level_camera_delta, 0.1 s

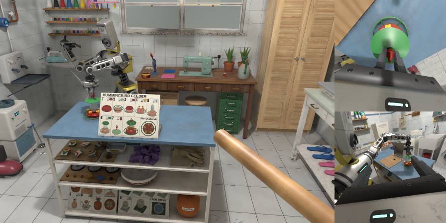R -882 434 2415, 72 7 -69, -69 -6 -72, 110. L -586 704 1835, 0 100 0, -86 0 -52, 21. Base. Camera 880, 0 42 91, 100 0 0

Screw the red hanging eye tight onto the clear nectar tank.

R500500500 L501503500500500500480 B500500500
